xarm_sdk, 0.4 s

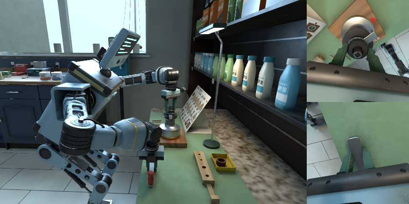R 449 -325 18, 1 14 -99, 100 -1 1, 22. L 547 -2 212, 0 0 -100, -78 -63 0, 49. Base. Camera 480 -1055 559, -3 96 -28, 100 4 1
right.set_servo_cartesian([448.6, -324.5, 17.6, 179.6, -7.8, 89.4])
right.set_gripper_position(168)
left.set_servo_cartesian([546.7, -2.4, 212.2, 179.9, -0.3, -51.2])
left.set_gripper_position(376)
base.move(0.0, 0.0, 0.0)

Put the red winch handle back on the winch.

right.set_servo_cartesian([448.7, -324.5, 17.3, 179.5, -7.7, 89.4])
right.set_gripper_position(0)
left.set_servo_cartesian([547.7, -1.0, 209.5, 179.7, 0.1, -16.4])
left.set_gripper_position(461)
